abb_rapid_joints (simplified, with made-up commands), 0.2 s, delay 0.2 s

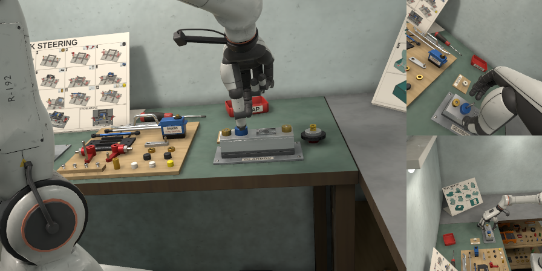R joints 34 -4 116 24 52 -81, 537 -184 99, 3 -1 -100, 98 19 3, 56, tips 22 28 177, 33 104 178, 9 105 178, -14 57 94, -31 56 84. Torso joints 409. Base. Camera -377 -433 400, 88 33 -34, 32 -94 -11
MoveAbsJ [33.8,-3.6,115.8,24.4,51.8,-80.8], v10, fine, tool0;
g_MoveTo 55.5;
Set_thumb [21.6,27.8,176.8];
Set_index [33.4,104.2,178.2];
Set_middle [8.9,105.0,178.4];
Set_ring [-13.8,56.8,93.9];
Set_little [-30.6,55.8,84.2];
Set_torso [408.9];
Set_base [0.0,0.0,0.0];

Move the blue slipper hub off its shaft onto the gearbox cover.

MoveAbsJ [33.5,-3.1,118.3,26.6,49.7,-82.3], v50, fine, tool0;
g_MoveTo 55.7;
Set_thumb [21.6,27.9,176.8];
Set_index [33.4,104.1,178.2];
Set_ring [-13.8,56.9,94.1];
Set_little [-30.0,56.1,83.6];
